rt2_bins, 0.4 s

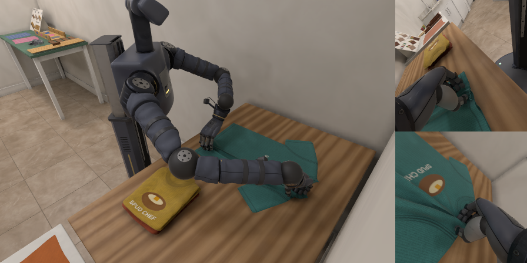R 638 -352 795, 2 2 -100, 62 79 2, 16, tips 16 34 123, 21 65 125, 4 66 124, -12 66 122, -28 67 109. L 307 -97 795, -1 -2 -100, 61 79 -2, 16, tips 15 -34 123, 21 -64 125, 4 -65 125, -12 -65 122, -27 -67 109. Base. Camera 394 -962 1509, -12 80 -59, 99 12 -5

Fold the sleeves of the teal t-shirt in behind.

0 128 128 128 128 128 128 163 128 123 129 128 130 129 128 129 128 128 128 128 128 129 128 128 128 129 128 128 128 165 128 132 128 128 127 128 128 127 128 128 128 128 128 127 128 128 128 128
